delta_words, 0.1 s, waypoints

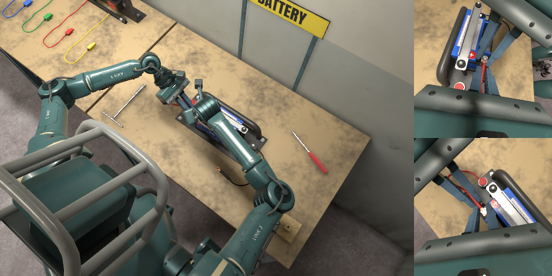R -65 968 502, -18 89 41, 91 -1 42, 16. L -94 975 523, 56 71 -43, -61 0 -80, 9. Base. Camera 1861, -3 92 39, 100 4 0

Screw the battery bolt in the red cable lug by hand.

R right 1 near 1 ccw 34 L near 1 tipaway 0 close 8 B500499500
